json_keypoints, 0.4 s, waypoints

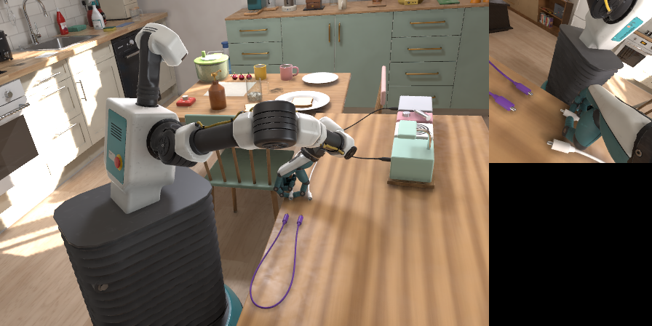R 331 -359 787, -19 -17 -97, -68 74 0, 1, tips 18 35 106, 19 57 107, 6 43 73, -10 40 65, -21 39 59. Base. Camera -342 -1122 1468, 50 73 -47, 79 -60 -10
{"arm": {"points": [353.2, -338.5, 903.1, 337.6, -367.0, 787.1, 323.6, -351.8, 787.1], "thumb": [18.1, 34.6, 105.5], "index": [19.0, 57.2, 107.0], "middle": [6.2, 43.4, 73.0], "ring": [-9.8, 39.9, 65.1], "little": [-21.1, 39.1, 58.9]}, "base": [0.0, 0.0, 0.000]}

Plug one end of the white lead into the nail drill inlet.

{"arm": {"points": [353.3, -338.6, 915.3, 337.4, -366.8, 799.3, 323.9, -352.1, 799.3], "thumb": [20.3, 56.4, 92.8], "index": [22.7, 37.0, 93.7], "middle": [6.2, 43.5, 68.8], "ring": [-9.7, 39.9, 60.9], "little": [-20.1, 40.2, 55.2]}, "base": [-0.1, 0.1, 0.000]}
